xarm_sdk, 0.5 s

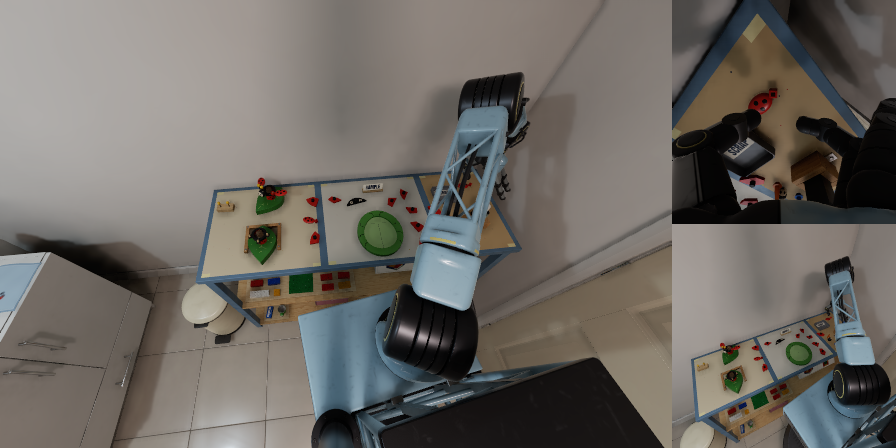R 614 -630 916, -1 0 -100, -82 -57 1, 45, tips 0 -43 169, 30 122 160, 0 25 160, -30 122 159. Camera 8 185 1771, 53 -14 -83, -25 -97 0
arm.set_servo_cartesian([614.5, -630.4, 915.9, 179.5, 0.2, -54.9])
arm.set_gripper_position(250)
arm.move_thumb(0.0, -42.6, 168.7)
arm.move_index(30.3, 121.8, 159.7)
arm.move_middle(0.0, 25.5, 160.1)
arm.move_ring(-30.3, 122.3, 159.2)

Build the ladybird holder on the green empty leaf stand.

arm.set_servo_cartesian([627.9, -626.1, 915.4, 179.5, 0.2, -54.4])
arm.set_gripper_position(132)
arm.move_thumb(0.0, -27.2, 157.4)
arm.move_index(30.3, 124.7, 156.8)
arm.move_middle(0.0, 19.2, 160.0)
arm.move_ring(-30.3, 124.4, 157.2)
